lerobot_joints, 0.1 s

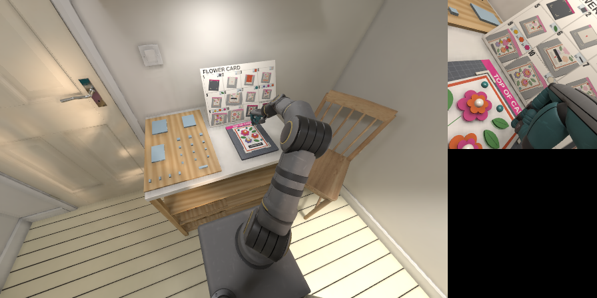R joints 46 34 18 83 31 41 -69, 557 -209 47, 5 1 -100, 96 27 5, 0, tips 18 37 68, 15 38 104, 5 36 62. Torso joints 430. Base. Head -18 50. Camera 13 134 578, 61 -20 -77, -31 -95 0
{"j1.pos": 46.0, "j2.pos": 33.8, "j3.pos": 18.0, "j4.pos": 83.1, "j5.pos": 30.5, "j6.pos": 40.7, "j7.pos": -68.6, "grip.pos": 0, "thumb_x.pos": 17.6, "thumb_y.pos": 37.0, "thumb_z.pos": 67.6, "index_x.pos": 14.8, "index_y.pos": 38.3, "index_z.pos": 104.0, "middle_x.pos": 4.9, "middle_y.pos": 36.4, "middle_z.pos": 62.1, "t1.pos": 430.4, "forward.pos": 0.0, "left.pos": 0.0, "turn_left.pos": 0.0, "pan.pos": -17.9, "tilt.pos": 50.0}

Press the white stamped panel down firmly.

{"j1.pos": 51.0, "j2.pos": 23.2, "j3.pos": 21.8, "j4.pos": 99.6, "j5.pos": 36.3, "j6.pos": 36.4, "j7.pos": -74.3, "grip.pos": 0, "thumb_x.pos": 18.1, "thumb_y.pos": 38.1, "thumb_z.pos": 68.0, "index_x.pos": 14.6, "index_y.pos": 40.0, "index_z.pos": 104.2, "middle_x.pos": 4.9, "middle_y.pos": 36.4, "middle_z.pos": 62.0, "t1.pos": 430.4, "forward.pos": 0.0, "left.pos": 0.0, "turn_left.pos": 0.0, "pan.pos": -17.8, "tilt.pos": 50.0}
